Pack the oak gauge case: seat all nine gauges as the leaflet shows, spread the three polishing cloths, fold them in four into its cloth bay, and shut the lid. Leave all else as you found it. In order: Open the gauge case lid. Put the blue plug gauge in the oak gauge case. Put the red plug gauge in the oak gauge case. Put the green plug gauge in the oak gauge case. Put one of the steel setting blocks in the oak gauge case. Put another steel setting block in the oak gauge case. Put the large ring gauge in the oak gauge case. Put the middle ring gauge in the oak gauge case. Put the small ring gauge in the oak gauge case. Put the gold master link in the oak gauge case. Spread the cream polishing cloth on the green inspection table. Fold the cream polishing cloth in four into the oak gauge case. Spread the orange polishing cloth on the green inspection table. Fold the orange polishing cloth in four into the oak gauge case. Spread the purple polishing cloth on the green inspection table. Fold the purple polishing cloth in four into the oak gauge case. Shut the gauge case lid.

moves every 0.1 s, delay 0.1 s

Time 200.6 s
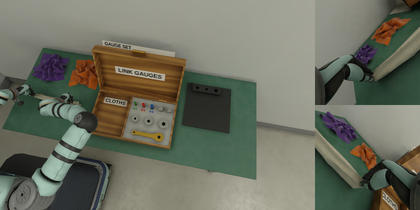C569 R370749349500600500519500598000t514531605i518542605m503541605e427674295 L311749362500600500481500402000t510467606i518460605m504458606e235691318

R502471505 L501471502
R502477504 L500476502
R501483502 L500483501
R501489501 L500490500
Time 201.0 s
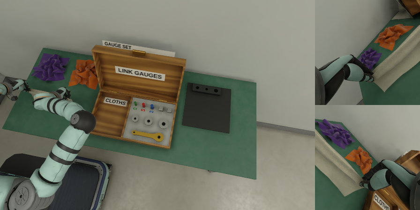C569 R370737351500600500519500598000t514531605i518542605m503541605e428667293 L312737363500600500481500402000t510467606i518460605m504458606e235684319

R501494500 L500494500
hold
Ri498481490 L500498499
hold
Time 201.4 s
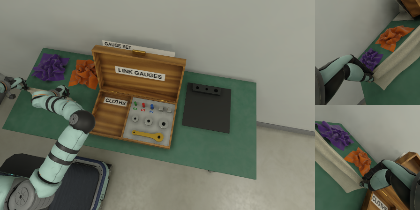C569 R370734352500600500519500598000t514531605i518542605m503541605e428666293 L312734363500600500481500402000t510467606i518460605m504458606e235683319

hold
hold
hold
hold
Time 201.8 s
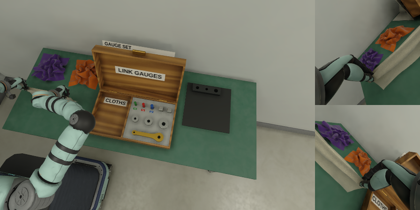C569 R370734352500600500519500598000t514531605i518542605m503541605e428666293 L312734363500600500481500402000t510467606i518460605m504458606e235683319

hold
hold
hold
hold
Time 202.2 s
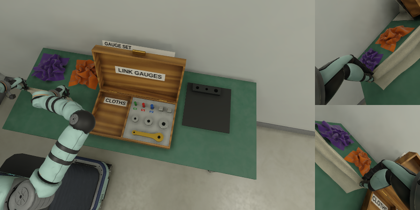C569 R370734352500600500519500598000t514531605i518542605m503541605e428666293 L312734363500600500481500402000t510467606i518460605m504458606e235683319

hold
hold
hold
R500502498 L500502498
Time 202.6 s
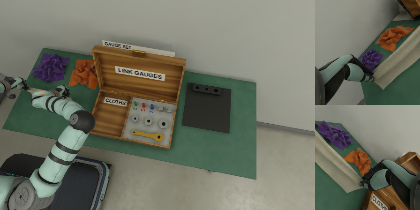C569 R370734352500600500519500598000t514531605i518542605m503541605e428666293 L312734363500600500481500402000t510467606i518460605m504458606e235683319

R500505498 L500506498
R500509498 L499510497
R500513496 L499512496
R499516491 L499514492
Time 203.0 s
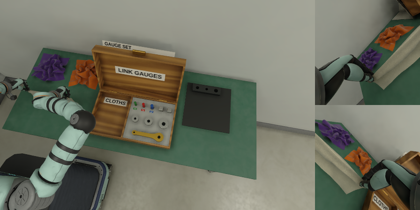C569 R370737351500600500519500598000t514531605i518542605m503541605e428667294 L312737363500600500481500402000t510467606i518460605m504458606e235685319

R498517487 L498516487
R498516484 L497516484
R497515482 L496516482
R497515481 L496515481
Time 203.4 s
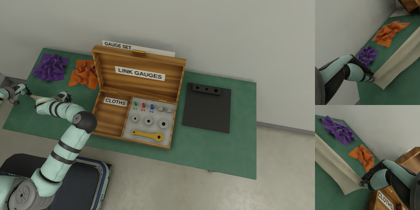C569 R369745347500600500519500598000t514531605i518542605m503541605e428672294 L311745358500600500481500402000t510467606i518460605m504458606e234689318

R497515481 L497515482
R497515482e498507502 L497515482
R497515482 L497515482
R497515482 L496515482
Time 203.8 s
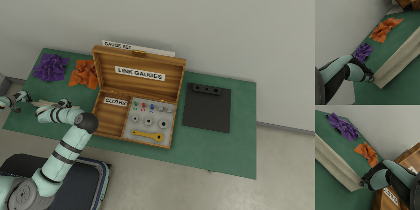C569 R368752339500600501519499598000t514531605i518542605m503541605e428676295 L309752351500600500481500402000t510467606i518460605m504458606e232693316

R497515481 L496515482
R498515481 L497515482
R497515482 L497515481
R497514481 L496514480e497507497
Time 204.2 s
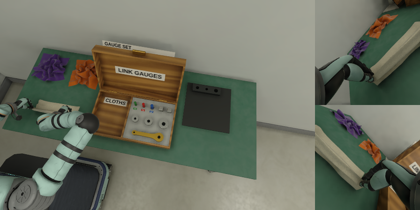C569 R366759331500600501519499598000t514531605i518542605m503541605e427681296 L308759343500600500481500402000t510467606i518460605m504458606e230698314

R497513480 L496513480e497509496
R497512479 L496512480e497511495
R497511479 L497510480e497510495
R497509482 L497508482e498508496
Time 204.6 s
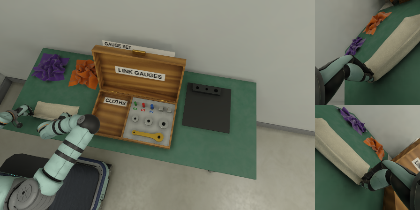C569 R365766323500600501519499598000t514531605i518542605m503541605e426686296 L306766335500600500481500402000t510467606i518460605m504458606e229702312

R498506487 L497506486
R499503492 L499503491
R500501495 L500501495
R500500497
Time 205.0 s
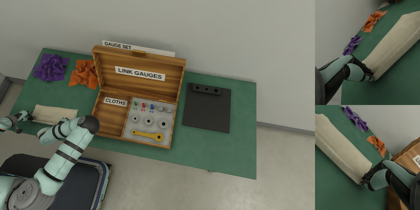C569 R363769317500600501519500598000t514531605i518542605m503541605e425690297 L305769329500600500481500402000t510467606i518460605m504458606e228705310

hold
hold
R501502497 L499502497
R500505495 L499505496
